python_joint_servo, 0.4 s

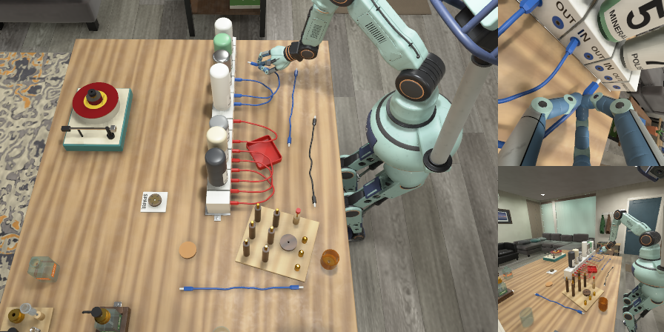R joints 36 42 121 -23 -38 70, 476 -305 88, 69 -25 -68, 3 -93 37, 0, tips 0 -6 145, 3 5 142, -8 7 146. Torso joints 285. Base. Camera 505 965 1469, 1 -50 -87, -100 -1 0
arm.servo_j([0.623, 0.740, 2.111, -0.408, -0.668, 1.229])
arm.gripper.move(0.000)
arm.move_thumb(0.000, -0.006, 0.145)
arm.move_index(0.003, 0.005, 0.142)
arm.move_middle(-0.008, 0.007, 0.146)
torso.move(0.285)
base.move(0.000, 0.000, 0.000)

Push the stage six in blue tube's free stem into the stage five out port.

arm.servo_j([0.713, 0.831, 1.915, -0.976, -0.683, 1.440])
arm.move_thumb(0.000, 0.006, 0.138)
arm.move_index(-0.002, -0.002, 0.138)
arm.move_middle(0.009, -0.005, 0.133)
